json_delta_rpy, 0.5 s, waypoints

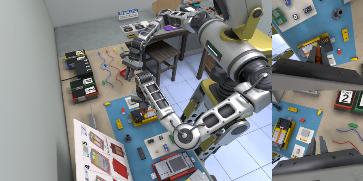R 434 -245 909, 39 31 -87, 63 -78 0, 14. L 394 -5 897, 0 0 -100, 88 -47 0, 14. Base. Camera 523 553 1615, -12 -69 -71, -98 20 -3

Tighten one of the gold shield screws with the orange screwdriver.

{"right": {"position": {"x": 0.0, "y": 0.1, "z": 0.0}}, "left": {"position": {"x": -0.1, "y": -0.3, "z": -5.5}, "grip": 0.00}}
